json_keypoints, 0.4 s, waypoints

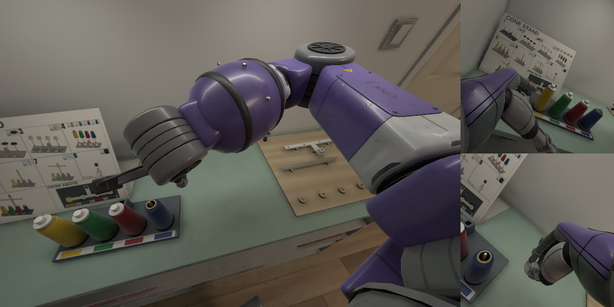R 417 -38 175, 0 0 -100, 99 -12 0, 7, tips 15 34 124, 24 57 126, 7 56 125, -10 43 56. L 337 394 176, 6 -86 -50, -100 -7 0, 96, tips 15 12 123, 21 -106 124, 4 -106 125, -13 -107 122. Base. Head -29 46. Camera 165 -39 491, 61 -34 -72, -48 -87 0
{"right": {"points": [417.3, -37.8, 294.8, 403.2, -36.4, 174.9, 430.4, -39.8, 174.8], "thumb": [15.4, 34.2, 124.3], "index": [24.1, 56.9, 125.5], "middle": [6.8, 56.4, 125.0], "ring": [-9.8, 42.6, 56.4]}, "left": {"points": [329.1, 498.1, 235.6, 278.7, 390.2, 175.7, 394.4, 398.5, 175.7], "thumb": [15.0, 12.0, 123.1], "index": [21.1, -105.7, 124.2], "middle": [4.0, -106.2, 125.3], "ring": [-12.5, -106.9, 121.6]}, "base": [0.0, 0.0, 0.000], "head": [-0.505, 0.800]}

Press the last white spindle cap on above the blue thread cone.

{"right": {"points": [417.2, 41.1, 288.5, 407.0, 42.9, 168.5, 426.8, 40.2, 168.5], "thumb": [17.1, 46.4, 120.4], "index": [22.2, 48.9, 122.6], "middle": [6.4, 51.2, 122.8], "ring": [-9.7, 41.8, 56.9]}, "left": {"points": [328.9, 498.4, 235.4, 278.6, 390.5, 175.6, 394.3, 398.9, 175.6]}, "base": [-0.2, -0.1, 0.000], "head": [-0.503, 0.799]}
